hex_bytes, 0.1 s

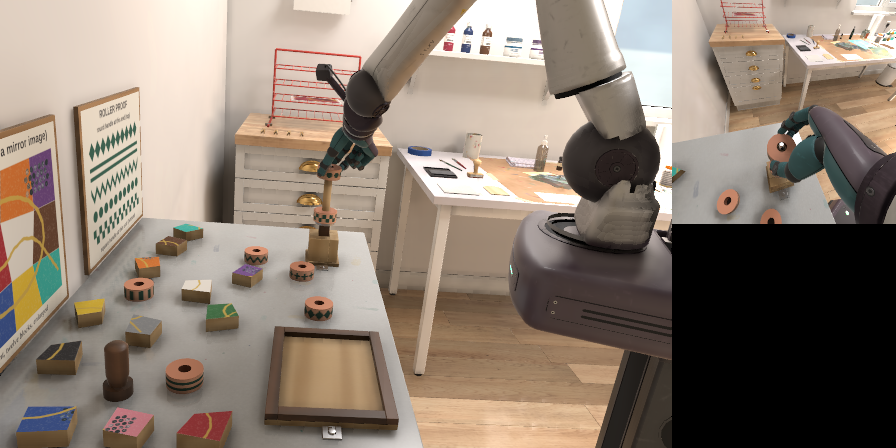R 11 251 1072, -47 84 27, 50 0 87, 41, tips 14 18 125, 24 73 125, 6 75 125, -10 43 56, -22 42 51. Base. Camera 453, 3 33 94, 100 -9 0

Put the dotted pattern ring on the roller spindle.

7A6801891800800800BA8800800800800800800800800800800800800800800800800800800
